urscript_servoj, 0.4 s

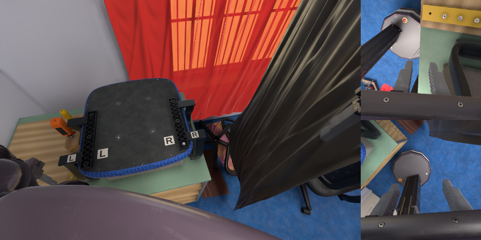R joints 4 141 35 131 -68 59 -12, 323 -216 607, 0 0 -100, -17 -99 0, 69. L joints 64 113 -114 97 -52 24 10, 115 527 204, -7 -37 -93, 86 44 -24, 26. Torso joints 927. Base. Head 17 55. Camera 122 24 847, 55 17 -82, 29 -96 0
servoj([0.0782, 2.4582, 0.6106, 2.2789, -1.1925, 1.0383, -0.2093]) # right
rq_move(94) # right
servoj([1.1208, 1.9793, -1.9951, 1.6871, -0.9085, 0.4192, 0.1672]) # left
rq_move(195) # left
set_torso([0.927])
set_base([0.000, 0.000, 0.0000])
set_head([0.2958, 0.9601])

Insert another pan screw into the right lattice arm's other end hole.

servoj([0.0787, 2.4562, 0.6089, 2.2808, -1.1928, 1.0365, -0.2095]) # right
servoj([1.0940, 1.7378, -2.3083, 1.5507, -0.4372, 0.2313, 0.3139]) # left
set_base([0.000, 0.000, -0.0001])
